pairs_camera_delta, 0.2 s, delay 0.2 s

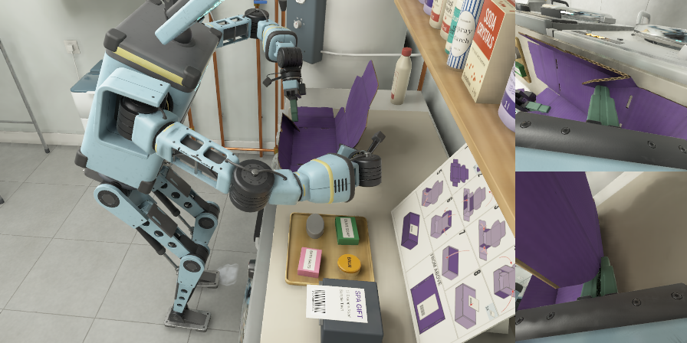R 273 -63 1234, -3 -29 96, 93 33 13, 2. L 128 -183 1398, 9 100 2, 21 -4 98, 0. Base. Camera 1631, -3 -79 -61

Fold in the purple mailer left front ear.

R: position x=+0 y=+0 z=+1 rotation rx=-0.1 ry=+0.3 rz=-0.1 grip=-2 | L: position x=+2 y=-3 z=+3 rotation rx=+0.1 ry=-0.2 rz=+0.3 | base forward=+0 left=+0 turn_left=+0.0
